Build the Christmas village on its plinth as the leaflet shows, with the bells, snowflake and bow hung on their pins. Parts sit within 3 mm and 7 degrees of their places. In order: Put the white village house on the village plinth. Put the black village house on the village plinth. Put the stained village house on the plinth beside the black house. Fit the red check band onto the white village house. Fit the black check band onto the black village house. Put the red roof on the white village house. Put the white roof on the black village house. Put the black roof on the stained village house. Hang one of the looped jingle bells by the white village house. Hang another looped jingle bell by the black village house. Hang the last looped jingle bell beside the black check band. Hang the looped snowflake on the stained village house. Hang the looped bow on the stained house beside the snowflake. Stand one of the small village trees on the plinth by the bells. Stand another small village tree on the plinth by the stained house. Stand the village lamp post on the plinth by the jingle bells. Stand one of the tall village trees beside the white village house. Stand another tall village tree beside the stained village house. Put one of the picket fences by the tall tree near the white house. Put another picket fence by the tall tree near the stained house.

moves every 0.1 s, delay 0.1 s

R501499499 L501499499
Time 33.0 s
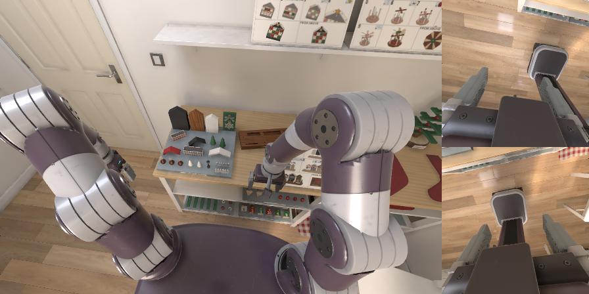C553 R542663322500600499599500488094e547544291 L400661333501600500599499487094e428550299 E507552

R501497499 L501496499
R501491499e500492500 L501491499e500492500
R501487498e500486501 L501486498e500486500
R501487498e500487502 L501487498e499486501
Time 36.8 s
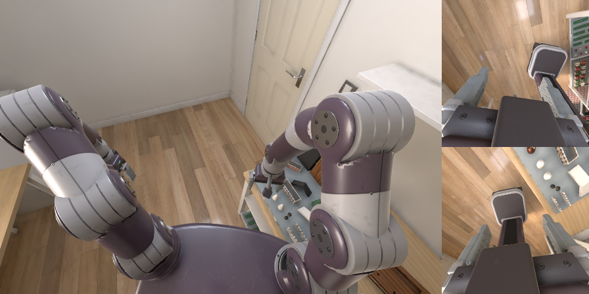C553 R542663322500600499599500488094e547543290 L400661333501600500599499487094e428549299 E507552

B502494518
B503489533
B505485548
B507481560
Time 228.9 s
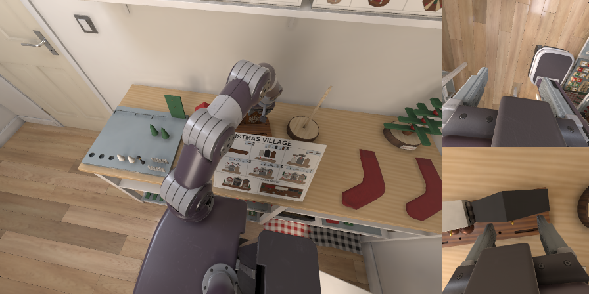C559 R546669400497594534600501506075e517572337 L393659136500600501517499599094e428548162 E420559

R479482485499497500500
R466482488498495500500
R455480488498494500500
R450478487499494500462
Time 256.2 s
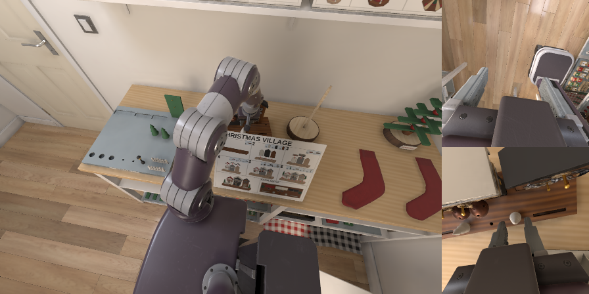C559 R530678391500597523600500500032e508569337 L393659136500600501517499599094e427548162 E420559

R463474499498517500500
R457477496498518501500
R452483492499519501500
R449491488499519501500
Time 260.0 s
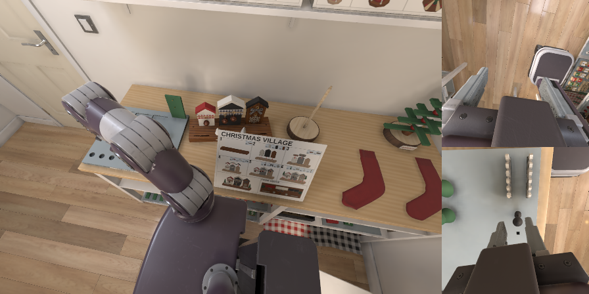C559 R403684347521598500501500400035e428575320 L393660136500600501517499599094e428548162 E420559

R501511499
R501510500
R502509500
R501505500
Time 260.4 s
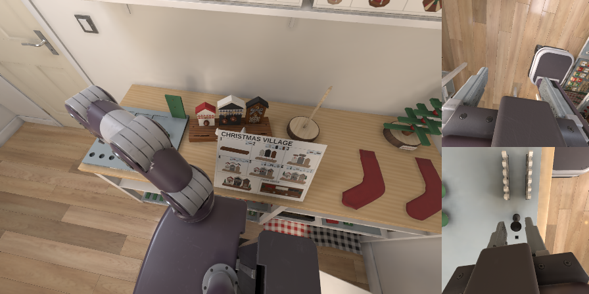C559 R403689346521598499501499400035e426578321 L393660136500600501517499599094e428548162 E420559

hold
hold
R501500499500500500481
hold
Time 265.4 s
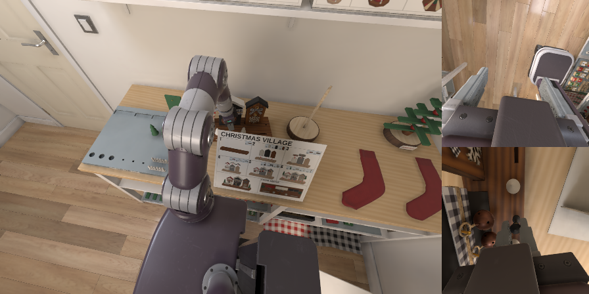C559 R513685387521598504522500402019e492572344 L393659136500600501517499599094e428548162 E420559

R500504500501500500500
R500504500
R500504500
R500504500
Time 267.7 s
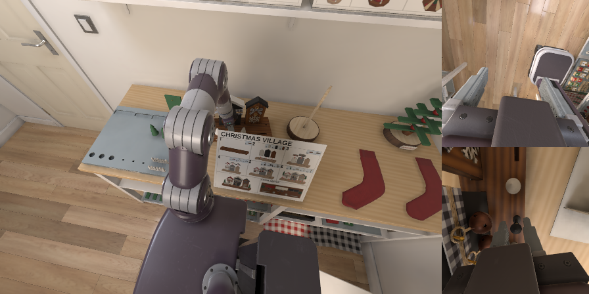C559 R513688388521598505522500402029e492574345 L393659136500600501517499599094e428548162 E420559

hold
hold
R499499499
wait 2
R500498499
R500492498
R499485498
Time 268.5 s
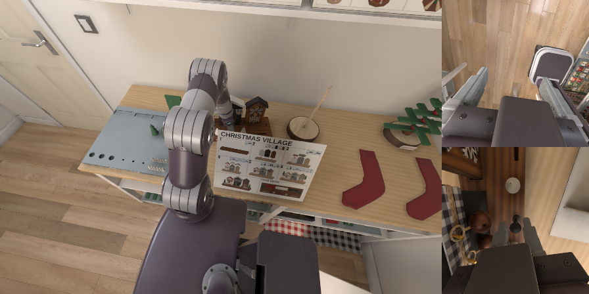C559 R513687387521598505522500402029e492574345 L393659136500600501517499599094e428548162 E420559

R497477499
R494473498
R485477499500498500500
R474486500500495499500
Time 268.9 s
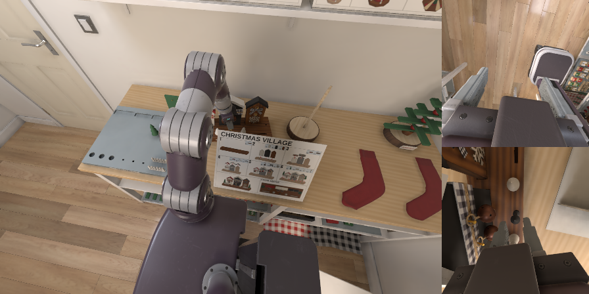C559 R511678387521598506522501402029e491568341 L393659136500600501517499599094e428548162 E420559

R461493501500493498500
R452496502500491498517
R447498502500490498500
R445498501501490498500
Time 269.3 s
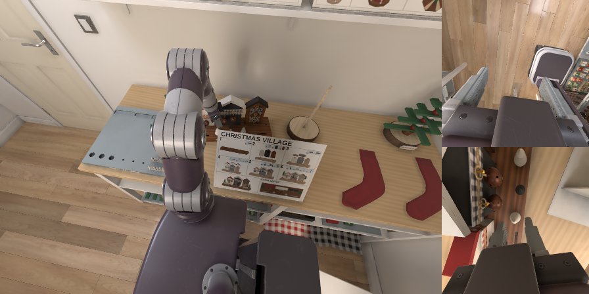C559 R492675388524597509534500406046e478564339 L393659136500600501517499599094e428548162 E420559

R444498501501490499500
R445498502501490499500
R445500502501489499500
R444501502501489499500
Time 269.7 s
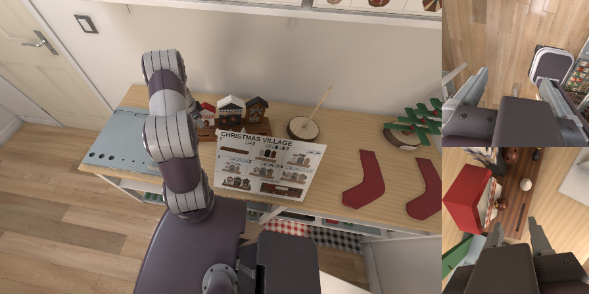C559 R472674388525596513546500411046e469565338 L393659136500600501517499599094e428548162 E420559

R444501502501490498500
R444501502501490498500
R445502502501489499500
R445503502502489499500
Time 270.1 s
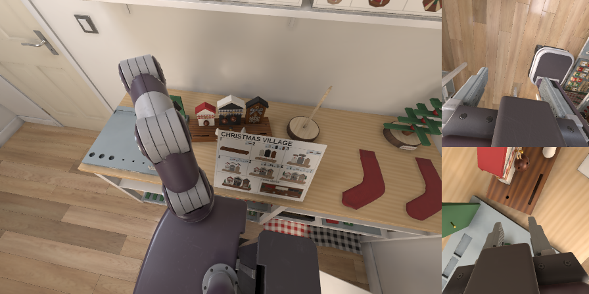C559 R449675389526595518559499419046e455568336 L393659136500600501517499599094e428548162 E420559

R445503502502490499500
R445503502502490499500
R447504502501490499500
R450503502501490500500
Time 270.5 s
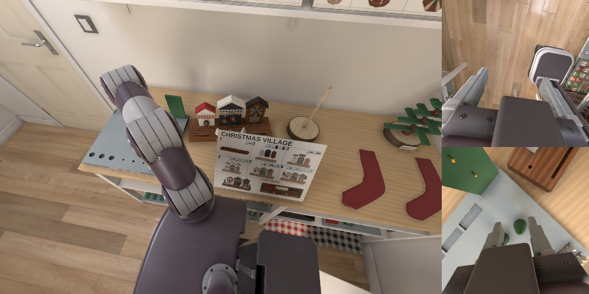C559 R426676390526593524570499429046e443574335 L393659136500600501517499599094e428548162 E420559

R459502502502492500500
R470501501502494500500
R485501500
R495500500
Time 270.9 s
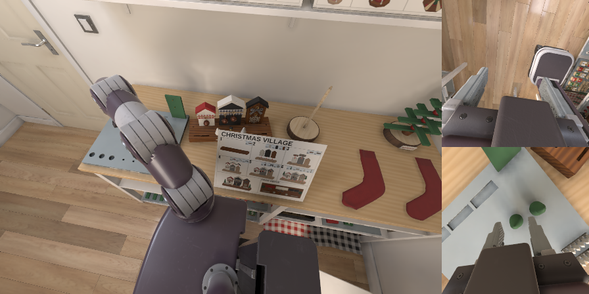C559 R410678390524593529577500436046e434580334 L393660136500600501517499599094e429548162 E420559

hold
hold
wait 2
R502499500
hold
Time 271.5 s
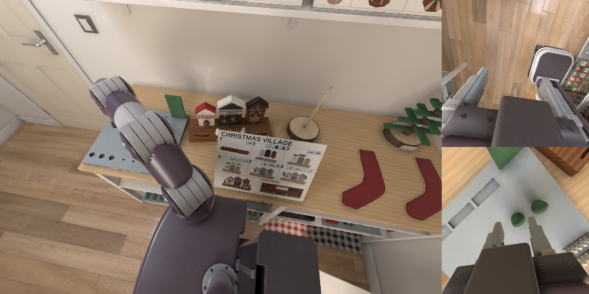C559 R410678390524593529577500436046e433581334 L393659136500600501517499599094e428548162 E420559

hold
R501499500
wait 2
R501505500499499500500
R502511500
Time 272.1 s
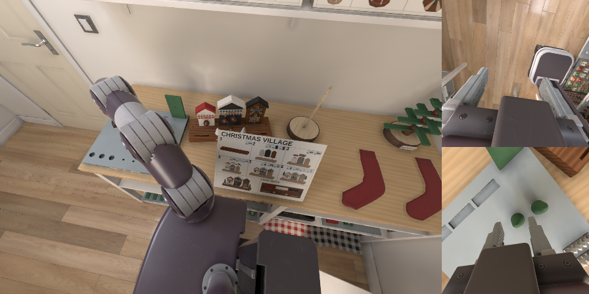C559 R410678390524593529577500436046e433581334 L393659136500600501517499599094e428548162 E420559

R502514500499499499500
R501513500
R500512500
R500511499
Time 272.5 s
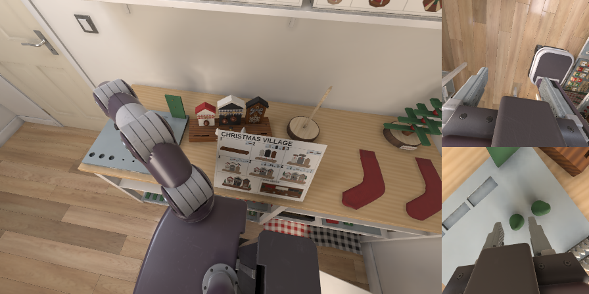C559 R410683390524593528578498437046e432585335 L393659136500600501517499599094e428548162 E420559

R501511499
R501511500
R501511500
R501512500
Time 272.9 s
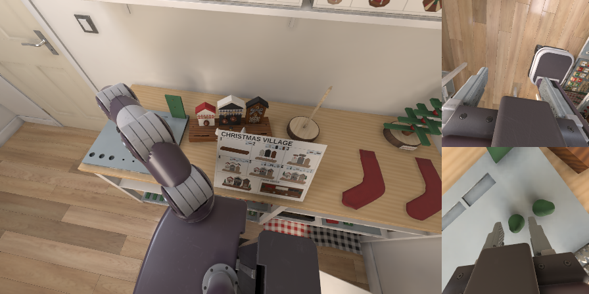C559 R410688390524593528578498437046e432588336 L393659136500600501517499599094e428548162 E420559

R500511500
R501511500
R501510499
R501510499
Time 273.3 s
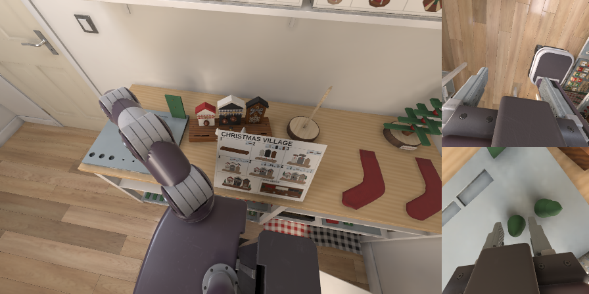C559 R410693391524593528578498437046e431592337 L393659136500600501517499599094e428548162 E420559

R500506500
hold
R501499499
R501499499500500501481
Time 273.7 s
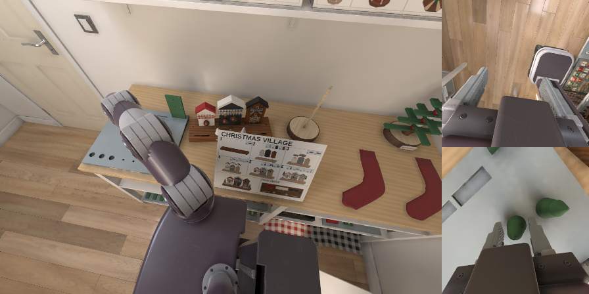C559 R410696391524593528578498437046e430595337 L393659136500600501517499599094e428548162 E420559

hold
R501499500
hold
hold
hold
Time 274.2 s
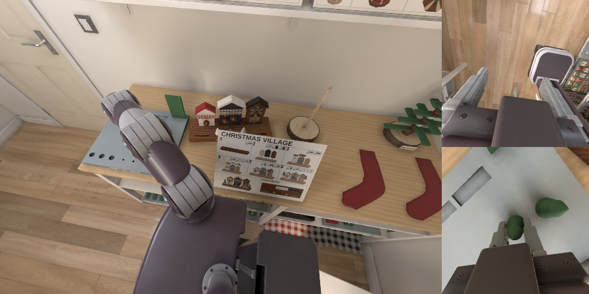C559 R410696390524593528578499437030e431594337 L393659136500600501517499599094e428548162 E420559

R501491499
R501483499501500499500
R499477496
R498474491500499500500
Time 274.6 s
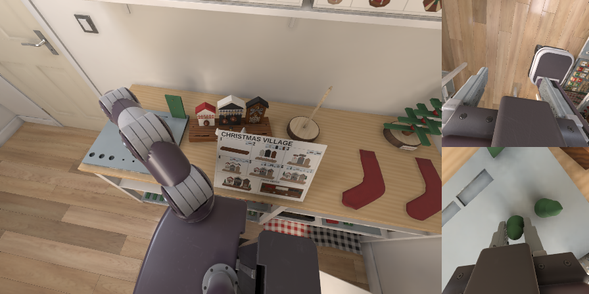C559 R410692390524593528578499437030e431592336 L393659136500600501517499599094e428548162 E420559

R495468484500496500500
R492464479500494500500
R490464477499494500500
R489467478498494500500
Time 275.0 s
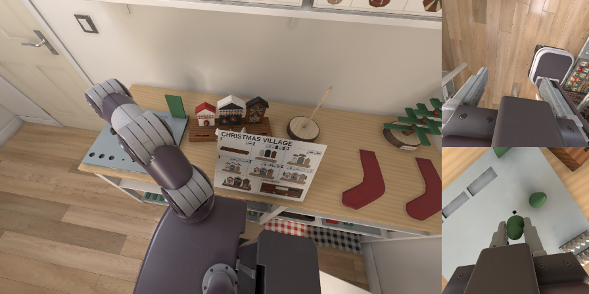C559 R407679384522593531582500442030e432580331 L393659136500600501517499599094e428548162 E420559

R490473482498494500500
R493479486499496501500
R497489492499498501500
R500496497
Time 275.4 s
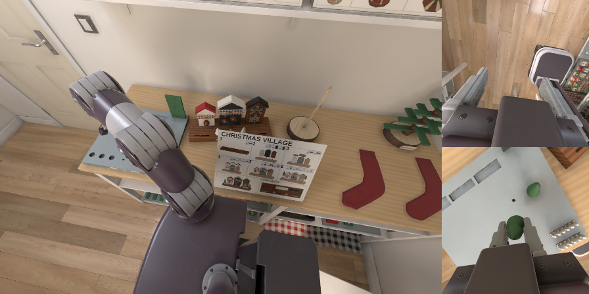C559 R403669377518593531586500448030e433571324 L393660136500600501517499599094e428548162 E420559

hold
hold
B497499500
B488496500
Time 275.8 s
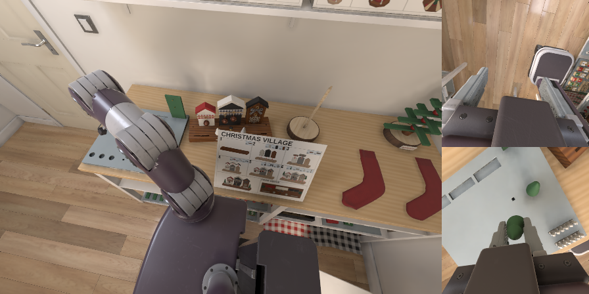C559 R403669377518594530586500449030e433570324 L393660136500600501517499599094e428548162 E420559

B475491500
B462486501
B451482501
B444480501
